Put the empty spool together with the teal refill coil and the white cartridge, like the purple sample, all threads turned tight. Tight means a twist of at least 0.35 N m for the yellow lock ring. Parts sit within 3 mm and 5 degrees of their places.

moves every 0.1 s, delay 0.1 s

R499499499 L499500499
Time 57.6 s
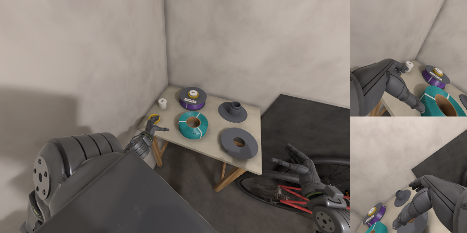C549 R599614296448524582585501553081t513490603i518589604m503590605r489590602l476588586e588612175 L483635348574543552557502418080t513510603i518411604m503411605r489410602l476412586e417614248

hold
Li501500500r500509501l500502501
L500499500m501500500r500536496l502520506
Li502500500m502500500r502554473l505545497
Lr502546457l506552474
R500500500 Lr502522461l504535460
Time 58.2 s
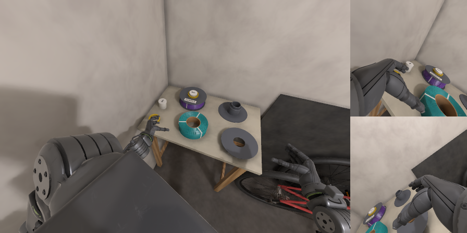C549 R599614296448524582585501553081t513490603i518589604m503590605r489590602l476588586e588612175 L483635348574543552557502418080t513510603i519411604m504411605r489445598l478433591e417614248

Lr501504479
Ll500501486
Lr500500498l501500498
Rm500499500 Lr500499497l500499498
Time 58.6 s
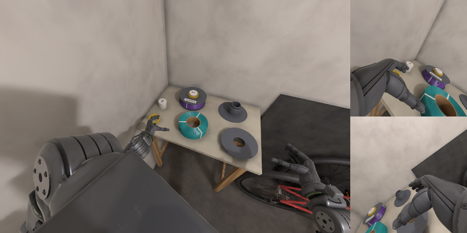C549 R599614297448524582585501553081t513490603i518589604m503590605r489590602l476588586e588612175 L484635348574543552557502418080t513511603i520411604m505411605r492467559l482468553e417614248

Ri498500500m500484499r500491501l500498501
Ri496500500m500463488r500464495l502480506 Lr500500498
Ri496500500m501452468r502446473l505455497 Lr500500499
Ri497500500m502463463r502455456l506448474
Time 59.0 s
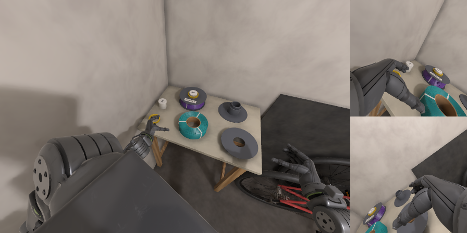C549 R599614297448524582585501553074t513490603i515589604m503563600r489567602l477577590e588612175 L484635348574543552557502418080t513511603i520411604m505411605r492466556l482467551e417614248

Rm502483472l504465460
Rr501496480
Rm500498494l500499486
Rm500500496r500500498l501500498
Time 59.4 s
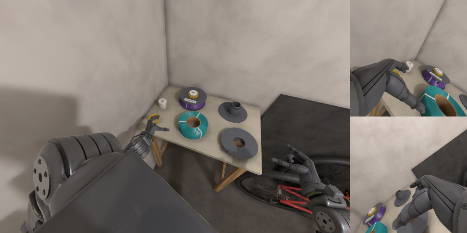C549 R599614297448524582585501553061t513489603i513589604m505537566r492533560l482532553e588612175 L484635348574543552557502418080t513511603i520411604m505411605r492466556l482467550e417614248

Rr500501496l500501498 B503497504
Rr500501497 B509491513
B518482526
Rr500500499 B528474538
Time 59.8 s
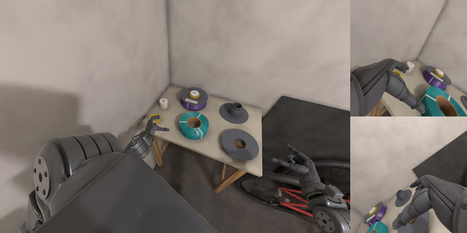C549 R599613297448524582585501553061t513489603i513589604m505537563r492534556l482533551e589612174 L484635348574543552557502418080t513511603i520411604m505411605r492466556l482467550e418614249

L505500500 B536467549
B542462557
B545458562
B547457563
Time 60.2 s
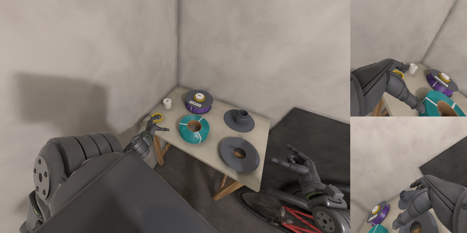C549 R599614297448524582585501553061t513489603i513589604m505537563r492534556l482533550e584612173 L484634348574543552557502418080t513511603i520411604m505411605r492466556l482467550e414614250

B546458562
B543461559
B538466552
B531472543
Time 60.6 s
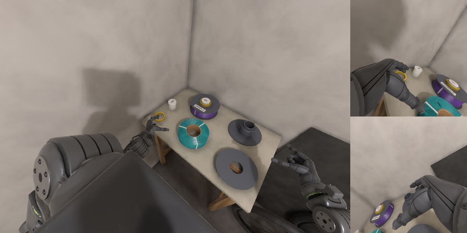C549 R598614297448524582584501553061t513489603i513589604m505537563r492534556l482533550e584612173 L483634348574543552557503418080t513511603i520411604m505411605r492466556l482467550e414614249

B523478532
B514487519
hold
hold
